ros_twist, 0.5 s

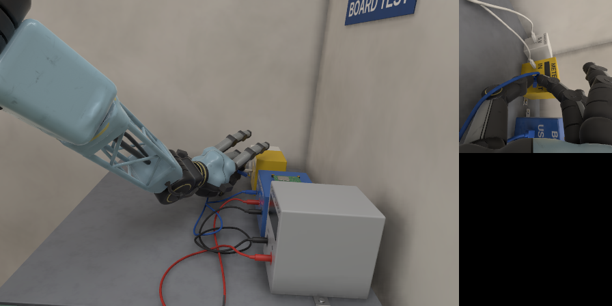R 930 -42 65, 89 39 -22, 32 -22 92, 3, tips 0 -15 175, 30 95 176, 0 11 178, -30 95 176. Camera 413 -744 378, 55 79 -29, 83 -55 7

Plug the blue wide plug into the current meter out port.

twist: {linear: {x: 0.015, y: 0.002, z: -0.005}, angular: {x: 0.05, y: 0.01, z: 0.06}}
gripper: {position: 0.000}
thumb: {thumb_x: 0.000, thumb_y: 0.002, thumb_z: -0.001}
index: {index_x: 0.000, index_y: -0.002, index_z: 0.003}
middle: {middle_x: 0.000, middle_y: -0.005, middle_z: -0.002}
ring: {ring_x: 0.000, ring_y: -0.002, ring_z: 0.003}
